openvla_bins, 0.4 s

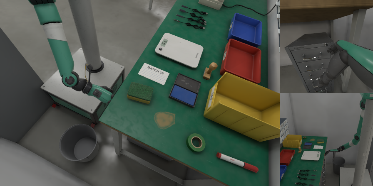R -126 27 867, 50 18 85, 65 56 -51, 119, tips 21 -14 152, 30 133 152, 6 135 153. Camera 1339, 11 -50 -86

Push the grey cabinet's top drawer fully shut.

80 90 112 128 128 128 255 128 128 128 128 122 131 128 126 128
